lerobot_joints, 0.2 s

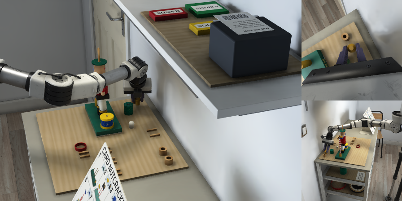R joints 39 79 -92 71 -79 63 -47, 888 71 51, 14 48 -87, 96 -28 0, 25. Torso joints 677. Base. Camera 351 -1685 1044, 28 83 -48, 95 -32 -1
{"j1.pos": 39.4, "j2.pos": 78.5, "j3.pos": -91.6, "j4.pos": 71.0, "j5.pos": -78.8, "j6.pos": 63.2, "j7.pos": -47.5, "grip.pos": 23, "t1.pos": 676.8, "forward.pos": 0.0, "left.pos": 0.0, "turn_left.pos": 0.0}

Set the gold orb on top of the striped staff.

{"j1.pos": 41.2, "j2.pos": 82.0, "j3.pos": -91.5, "j4.pos": 78.1, "j5.pos": -80.0, "j6.pos": 62.2, "j7.pos": -37.1, "grip.pos": 20, "t1.pos": 676.8, "forward.pos": 0.1, "left.pos": 0.0, "turn_left.pos": 0.0}
